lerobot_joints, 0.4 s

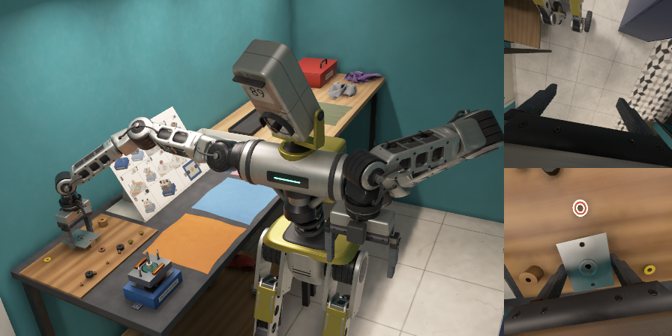R joints 26 98 -60 61 -65 64 -134, 238 -703 32, 0 0 -100, 100 6 0, 78. L joints -16 134 36 107 134 -89 37, 364 270 335, 0 0 -100, 0 100 0, 110. Torso joints 428. Base. Camera 1119 472 970, -76 -44 -47, -46 88 -7
{"right_j1.pos": 25.5, "right_j2.pos": 98.0, "right_j3.pos": -60.3, "right_j4.pos": 61.3, "right_j5.pos": -65.0, "right_j6.pos": 64.3, "right_j7.pos": -133.8, "right_grip.pos": 71, "left_j1.pos": -15.7, "left_j2.pos": 133.6, "left_j3.pos": 35.8, "left_j4.pos": 106.7, "left_j5.pos": 133.6, "left_j6.pos": -89.3, "left_j7.pos": 36.6, "left_grip.pos": 100, "t1.pos": 428.2, "forward.pos": 0.0, "left.pos": 0.0, "turn_left.pos": 0.0}

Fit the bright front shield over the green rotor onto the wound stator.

{"right_j1.pos": 26.2, "right_j2.pos": 101.0, "right_j3.pos": -58.1, "right_j4.pos": 63.2, "right_j5.pos": -65.3, "right_j6.pos": 67.5, "right_j7.pos": -133.1, "right_grip.pos": 64, "left_j1.pos": -15.7, "left_j2.pos": 133.6, "left_j3.pos": 35.8, "left_j4.pos": 106.7, "left_j5.pos": 133.6, "left_j6.pos": -89.3, "left_j7.pos": 36.5, "left_grip.pos": 100, "t1.pos": 428.3, "forward.pos": 0.0, "left.pos": 0.0, "turn_left.pos": 0.0}
